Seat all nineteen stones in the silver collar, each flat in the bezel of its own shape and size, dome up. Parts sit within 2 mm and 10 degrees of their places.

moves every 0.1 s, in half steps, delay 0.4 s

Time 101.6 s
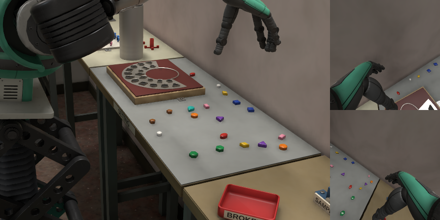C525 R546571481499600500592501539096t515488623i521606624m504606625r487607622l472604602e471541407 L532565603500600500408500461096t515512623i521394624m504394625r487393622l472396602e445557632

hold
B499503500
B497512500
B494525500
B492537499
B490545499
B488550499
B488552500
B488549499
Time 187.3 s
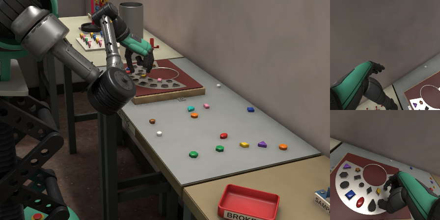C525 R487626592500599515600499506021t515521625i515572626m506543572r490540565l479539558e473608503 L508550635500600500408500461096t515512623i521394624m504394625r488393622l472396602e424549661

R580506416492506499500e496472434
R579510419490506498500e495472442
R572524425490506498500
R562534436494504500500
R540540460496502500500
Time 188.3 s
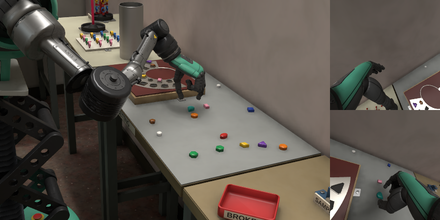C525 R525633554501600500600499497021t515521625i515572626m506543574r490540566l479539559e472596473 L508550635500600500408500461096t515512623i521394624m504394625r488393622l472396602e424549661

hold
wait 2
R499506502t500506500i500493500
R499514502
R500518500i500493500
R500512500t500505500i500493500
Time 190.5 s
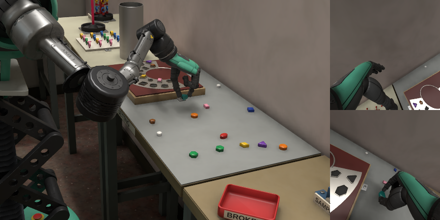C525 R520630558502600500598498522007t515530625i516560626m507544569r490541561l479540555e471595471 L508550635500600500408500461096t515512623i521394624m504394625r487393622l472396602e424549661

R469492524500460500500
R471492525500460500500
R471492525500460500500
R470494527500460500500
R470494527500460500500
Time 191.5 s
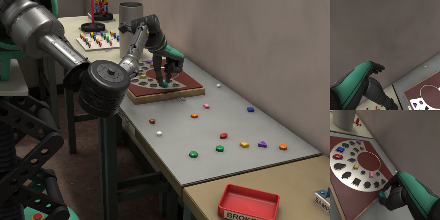C525 R506626571502600501563498578007t515530625i516560626m507544569r490541561l479540555e472591468 L508550635500600500408500461096t515512623i521394624m504394625r487393622l472396602e424549661

R471496525500460500500
R473496526500460500500
R470496527500460500500
R470496527500460500500
R470496527500460500500
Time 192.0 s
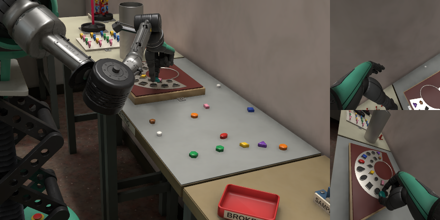C525 R497625578501600501529499596007t515530625i516560626m507544569r490541561l479540555e474591472 L508550635500600500408500461096t515512623i521394624m504394625r487393622l472396602e424549661

R470498527500460500500
R470498527500462500500
R470498527500462500500
R471498525500460500500e513498537
R471498525500460500500
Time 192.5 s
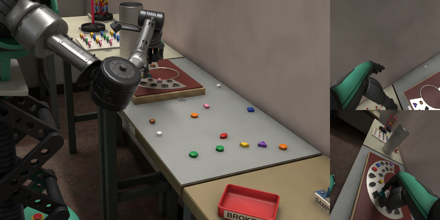C525 R490624585500600501494499600007t515530625i516560626m507544569r490541561l479540555e477592479 L508550635500600500408500461096t515512623i521394624m504394625r487393622l472396602e424549661

R471500525500460500500
R470502527500462500500
R470504527499462502500
R473506524500464500500
R479514520500472500500
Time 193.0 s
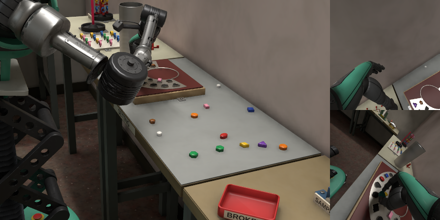C525 R482624592500600501460499592007t515530625i516560626m507544569r490541561l479540555e480593488 L508550635500600500408500461096t515512623i521394624m504394625r487393622l472396602e424549661

R486520514500480500500
R491514505
hold
hold
hold
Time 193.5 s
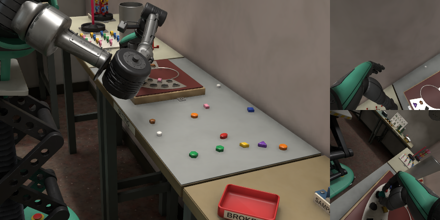C525 R476626597499600501436499577007t515530625i516560626m507544569r490541561l479540555e482594499 L508550635500600500408500461096t515512623i521394624m504394625r488393622l472396602e424549661

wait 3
R500506500
R500512500
R500516500499500502500
R500514500
R500510500
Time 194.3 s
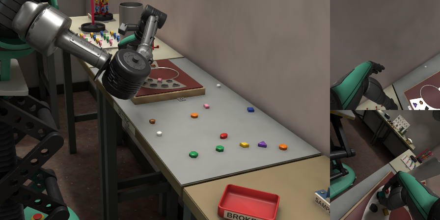C525 R475628598499600501433499574007t515530625i516560626m507544569r490541561l479540555e482595501 L508550635500600500408500461096t515512623i521394624m504394625r487393622l472396602e424549661

hold
hold
hold
Rt500503499i501497499
R500502500t500501500i500501500
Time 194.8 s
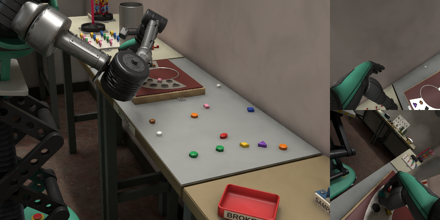C525 R475631598498600501433498574007t516529625i516560626m507544569r490541561l479540555e481596501 L508550635500600500408500461096t515512623i521394624m504394625r487393622l472396602e424549661

Rt500499500
Rt500498500i499502500
R498498499t500498500i499502500
R501494498t500497500i499503500
R505478493500502500500t500492499i500510499m500500502r500500502l500500502
R513460484500506500500t500492499i500511499r500499503l500499502
R536458458501518498500t500496499i500508499m500500502l500499503
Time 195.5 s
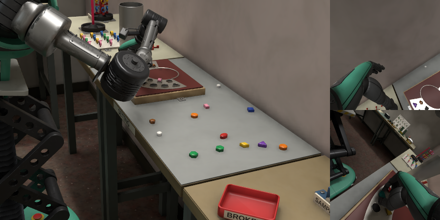C525 R475631598498600501433498574010t516528625i516561626m507544569r490541561l479540555e481596501 L508550635500600500408500461096t515512623i521394624m504394625r487393622l472396602e424549661

R561468434501530498500t500501500m500500502r500500502
R576486416500536500500m500500503r500500502l500500502
R579498413500536500500e484478410
R578508410500538500500i500499500e479478412
R579512413500538500500m500500501e474478419
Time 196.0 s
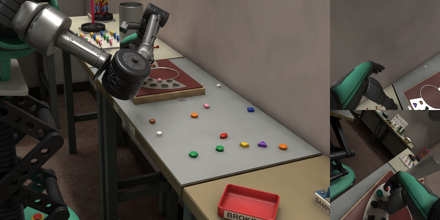C525 R479625594499600501437499578023t515520624i515572625m507544571r490540564l479539557e482594497 L508550635500600500408500461096t515512623i521394624m504394625r487393622l472396602e424549661

R579516413500538500500
R579518413500538500500
R578522412500536500500
R579524415500536500500
R577526419500536500500
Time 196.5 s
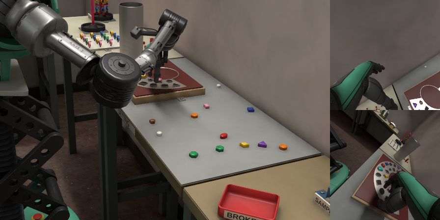C525 R498625572499600502465498594021t516522624i515572625m507543574r490540566l479539559e477589474 L508550635500600500408500461096t515512623i521394624m504394625r488393622l472396602e424549661

R571530425500534500500
R554528440498526499500
R536526458498518499500
R519514479
hold
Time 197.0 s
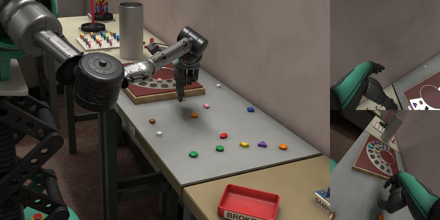C525 R519631551499600502497498600021t516522624i515572625m507543574r490540566l479539559e470584461 L508550635500600500408500461096t515512623i521394624m504394625r487393622l472396602e424549661

hold
hold
hold
R500500500
hold
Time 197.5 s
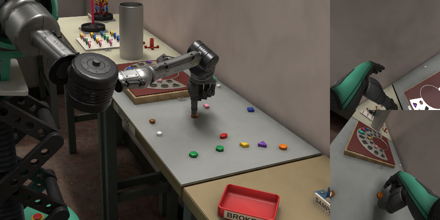C525 R527636541500600502511498599021t516522624i515572625m507543574r490540566l479539559e468584458 L508550635500600500408500461096t515512623i521394624m504394625r488393622l472396602e424549661

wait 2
R498510499t500505500i500496500
R498520499500502500500
R498522499i500496500
R501514498t500504500i500496500
Rt500504500i500496500
R500502500t499504500i500496500
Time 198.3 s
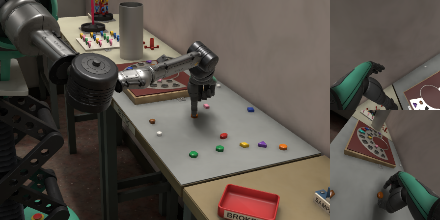C525 R527636541500600501511499599019t516523624i515571625m507543574r490540566l479539559e468584458 L508550635500600500408500461096t515512623i521394624m504394625r487393622l472396602e424549661

Rt499504500i500495500
Rt499505500i500495500
R499498502t499506500i500495500
R496480505t499504499i500497499
R490460513t501505498i501496498m500500498r500500498l500500498e505482493
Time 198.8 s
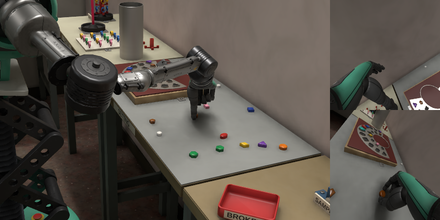C525 R527639541500600501512499599010t516529625i515564625m507543574r490540566l479539559e467585458 L507550635500600500408500461096t515512623i521394624m504394625r488393622l472396602e424549661

R470446538501502498500t501507498i501492498m500500497r500500497
R449448564500504500500l501500497
R435456584500506500500i501493499m500500497r500500497
R429468593500508500500
R427478594502508501500m500500498r499501498l500501499
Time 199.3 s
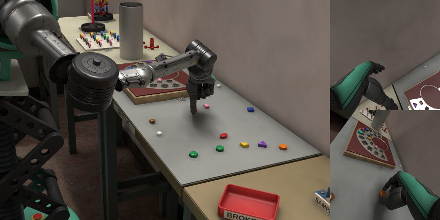C525 R526636542500600501512499599007t515530625i515562626m507544574r490540565l478539559e468583458 L508550635500600500408500461096t515512623i521394624m504394625r487393622l472396602e424549661

R427484594502508501500
R429490593502506501500
R434498586500506500500
R451512565
R469522541500504500500
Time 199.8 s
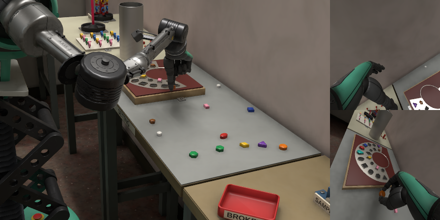C525 R509626564500600502518498598007t515531625i515562626m507544569r490541561l479540556e472585462 L508550635500600500408500461096t515512623i521394624m504394625r487393622l472396602e424549661

R486518518
hold
hold
hold
hold
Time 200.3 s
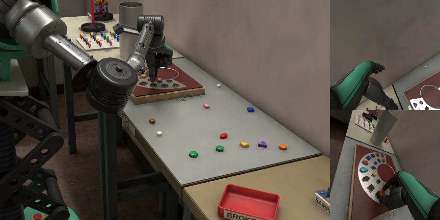C525 R496628581501600501522499598007t515531625i515562626m507544569r490541561l479540555e476592474 L508550635500600500408500461096t515512623i521394624m504394625r488393622l472396602e424549661

hold
hold
R499506497502500501500
R499514497
R501516498
R500516500
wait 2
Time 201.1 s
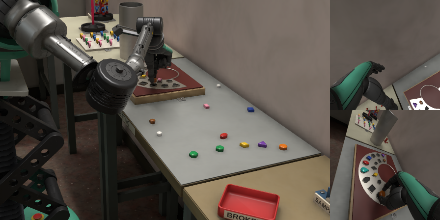C525 R496628581500600502522498597007t515531625i515562626m507544569r490541561l479540555e475593475 L508550635500600500408500461096t515512623i521394624m504394625r487393622l472396602e424549661

hold
R500500500t501504499i501497499
R500502500t500499500i500501500
hold
Rt500498500i500502500
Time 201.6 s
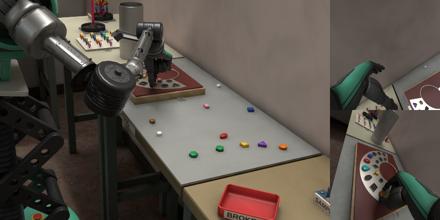C525 R496631581500600502522498597007t515531625i516561626m507544569r490541561l479540555e475594474 L508550635500600500408500461096t515512623i521394624m504394625r487393622l472396602e424549661

R500498500t500498500i499502500
R500494500t500497500i499503500
R503476497500498500500t500492500i499508500m500500502r500500502l500500501
R512460492500496500500t500494500l500500502
R542458476500486500500i500505499m500499503
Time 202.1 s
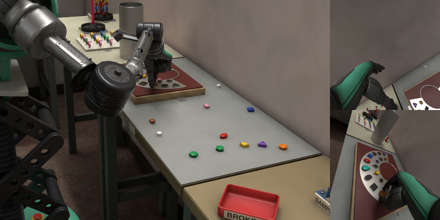C525 R496631581500600502522498597009t515529625i516563626m507544569r490541561l479540555e475594474 L508550635500600500408500461096t515512623i521394624m504394625r487393622l472396602e424549661

R569472461500474500500t500500499m499500502r500500502l500500502
R591490450500466500500m499500502r500500502
R594508447500464500500m500500502r500500502
R595522445500466500500m500500502l501499501
R592528446498466499500r500499501
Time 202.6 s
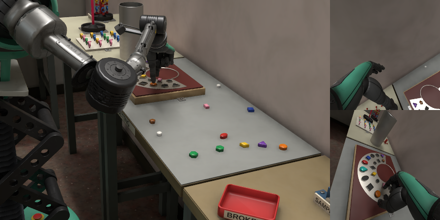C525 R500625579500600502518498598020t515522625i515571626m507543571r490541563l478540557e476591473 L507550635500600500408500461096t515512623i521394624m504394625r487393622l472396602e424549661

R591534450499466497500
R582536455499468497500
R563538465499476497500
R542532476499484497500
R520520488
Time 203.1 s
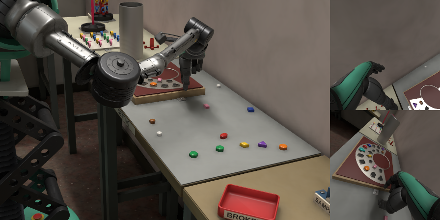C525 R523628566499600502489498599020t515523624i515572625m506543574r490541565l479540559e478588476 L508550635500600500408500461096t515512623i521394624m504394625r487393622l472396602e424549661

hold
hold
hold
hold
hold
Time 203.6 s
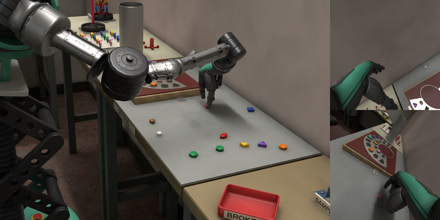C525 R537636558499600502470498595020t515523624i515572625m506543574r490540566l479539559e482589485 L508550635500600500408500461096t515512623i521394624m504394625r487393622l472396602e424549661

hold
R501510498t500504500i500496500
R501520498e499498502
R501522498i500496500
R500512500t500503500i500496500
R498508499t500503500i500496500
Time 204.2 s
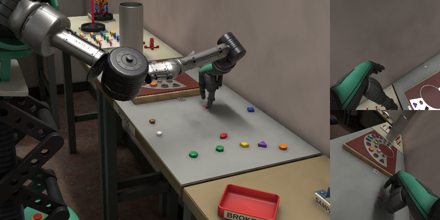C525 R537636558500600501470499595020t515523624i515572625m506543574r490540566l479539559e482589485 L508550635500600500408500461096t515512623i521394624m504394625r487393622l472396602e424549661

Ri500496500
Rt500504500i500496500
Ri500496500
Rt500504500i500495500
Rt500505500i500495500
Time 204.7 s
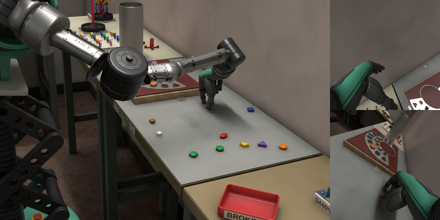C525 R537640558500600501470499595012t515527624i515565625m506543574r490540566l479539559e482589485 L508550635500600500408500461096t515512623i521394624m504394625r487393622l472396602e424549661

R499498502i501495500
R499480502t500504499i500497499m500500499
R494456509500498500500t501504498i501496498m500500497r500500498l500500498
R480432524500492500500t501507498i501493498r500500497
R463426546500488500500i501494499m500500497l500500497
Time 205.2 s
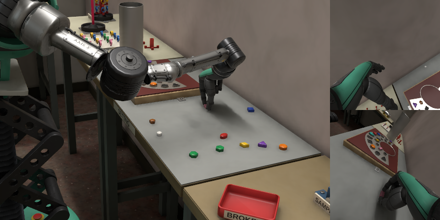C525 R537639558500600501470499595008t515529625i515561626m506543574r490540566l479539559e482589485 L507550635500600500408500461096t515512623i521394624m504394625r488393622l472396602e424549661

R446442567500482500500t500507499m500500497r500501498
R435464582500478500500
R431482589499476502500
R430490591499478502500e510502551
R430496591502478501500m500500499r500500499l501501499e508502555
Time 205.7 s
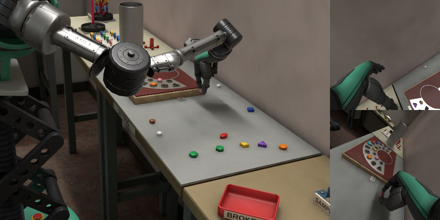C525 R532627564500600501465499594006t515530624i516560626m506543571r490540563l478539557e483586486 L508550635500600500408500461096t515512623i521394624m504394625r488393622l472396602e424549661

R431502589502476501500e506504561
R431504589502476501500
R430506591500478500500
R430508591500478500500
R433508590500478500500
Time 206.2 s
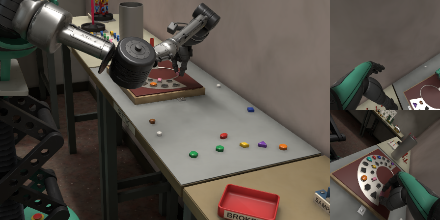C525 R515623587499600501447499585006t515531625i516560626m506544569r490541562l479540555e485586497 L508550635500600500408500461096t515512623i521394624m504394625r487393622l472396602e424549661

R434512586500478500500
R438512581500478500500
R450516562502484501500
R466514543503490499500
R484510519
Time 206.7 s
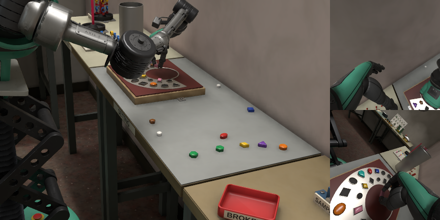C525 R497625609499600501431499572006t515531625i516560626m506544569r490541561l479540555e485588516 L508550635500600500408500461096t515512623i521394624m504394625r488393622l472396602e424549661

R495502507500498500500
hold
hold
hold
hold
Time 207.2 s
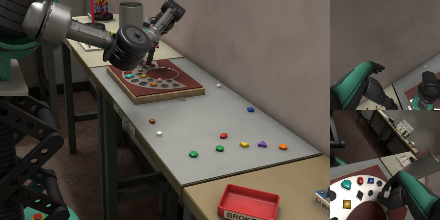C525 R488628621499600501423499564006t515531625i516560626m506544569r490541561l479540555e481588530 L508550635500600500408500461096t515512623i521394624m504394625r488393622l472396602e424549661

hold
R501506498500504500500t502506499i501493498
R501512498500510500500
R498516499
R498514499
hold
R500504500
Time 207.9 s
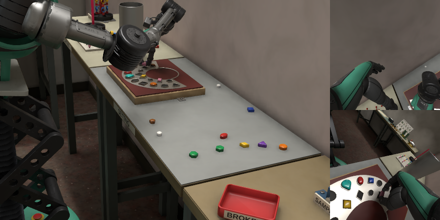C525 R488629621498600501424498566006t515530625i516560626m506544569r490541561l479540555e481588530 L508550635500600500408500461096t515512623i521394624m504394625r487393622l472396602e424549661

Re503494499
hold
hold
Rt500505499i500495499
Rt500502500i500498500
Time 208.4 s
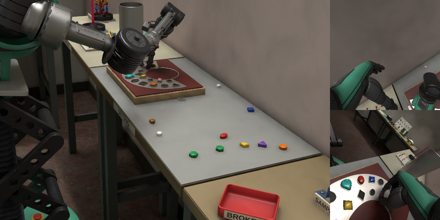C525 R488631621498600501426498567006t516530625i516559626m506544569r490541561l479540555e480589529 L508550635500600500408500461096t515512623i521394624m504394625r488393622l472396602e424549661

Rt500499500i500501500
Rt500499500i500501500
Rt500498500i500502500
R503496499t501498500i500503500
R513484494501502498500t500494499i499508499m500500501r500500501l500500501
